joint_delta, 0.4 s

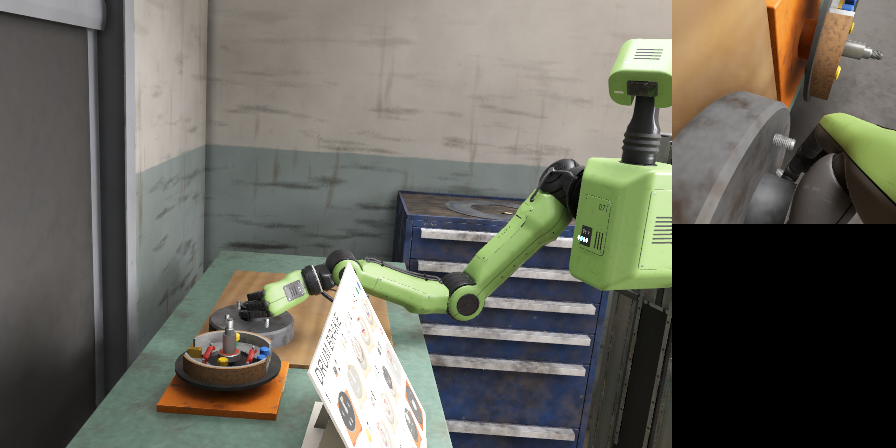R joints 36 5 74 -42 -73, 758 -260 888, 64 -65 -42, 69 72 -7, 33, tips 17 6 124, 15 63 125, 7 45 63, -10 43 56. Torso joints 635. Base. Camera 972 1011 1380, -29 -93 -22, -96 28 6

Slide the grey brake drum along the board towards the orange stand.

R499501501502500507t500495500i500506500m500500500r500500500
